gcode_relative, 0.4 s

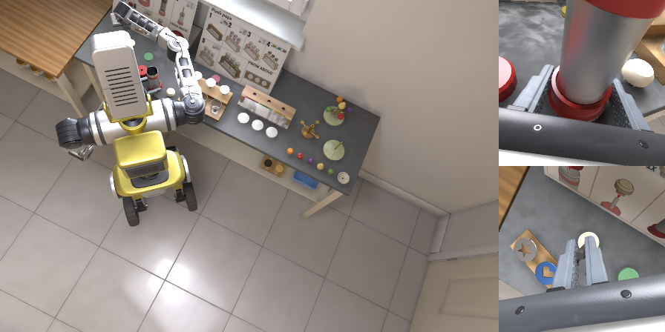R 658 -49 153, 41 1 -91, 2 -100 -1, 9. L 395 -115 24, 32 -87 -38, -94 -35 0, 65. Base. Camera -593 -64 1734, 26 -21 -94, -28 -95 14

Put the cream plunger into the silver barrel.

T1 G91 G1 X-1.0 Y-0.9 Z17.1 A0.0 B0.0 C0.0 S0.0
T2 G91 G1 X0.0 Y0.0 Z0.0 A0.0 B0.0 C0.0 S47.8
